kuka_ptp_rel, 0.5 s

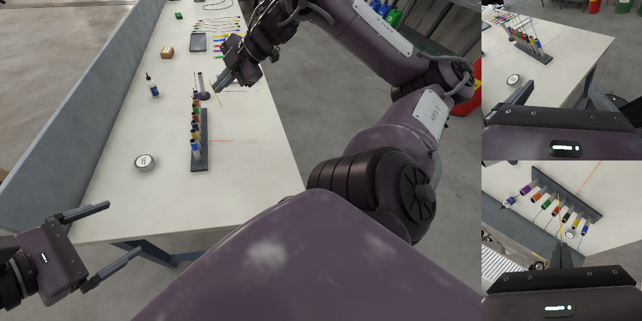R joints 123 93 -97 115 -72 21 36, 479 -336 260, 51 44 -74, -86 19 -48, 1. L joints 24 58 -18 138 -65 8 -127, 358 44 168, 12 -82 -56, -97 1 -23, 110. Torso joints 707. Camera 106 -53 549, 42 -42 -80, -71 -71 0

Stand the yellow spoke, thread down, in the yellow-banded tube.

R: PTP_REL {A1 -2.94, A2 -5.21, A3 -0.20, A4 -4.03, A5 7.92, A6 10.59, A7 19.27}
R: GRIP(0.0)
L: PTP_REL {A1 -0.04, A2 0.03, A3 0.04, A4 0.05, A5 0.02, A6 0.01, A7 0.01}
